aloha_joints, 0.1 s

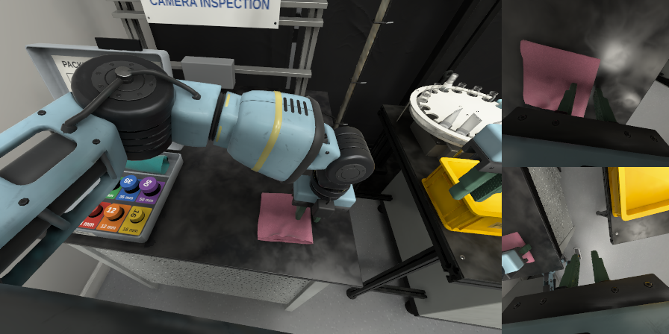R joints 135 66 -94 116 101 -97 51, 444 -325 173, -1 0 -100, 0 -100 0, 23. L joints 124 -7 -109 81 98 -76 88, 449 -91 17, 0 8 -100, 3 -100 -8, 32. Torso joints 369. Base. Head 8 50. Camera 204 11 467, 64 9 -77, 14 -99 0
[2.170, -0.121, -1.899, 1.409, 1.704, -1.327, 1.529, 0.29, 2.364, 1.144, -1.643, 2.026, 1.756, -1.685, 0.886, 0.21, 0.369, 0.000, 0.000, 0.000, 0.140, 0.872]

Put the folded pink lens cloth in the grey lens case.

[2.163, -0.119, -1.904, 1.410, 1.698, -1.322, 1.530, 0.29, 2.364, 1.144, -1.643, 2.025, 1.756, -1.685, 0.885, 0.21, 0.369, 0.000, 0.000, 0.000, 0.139, 0.872]
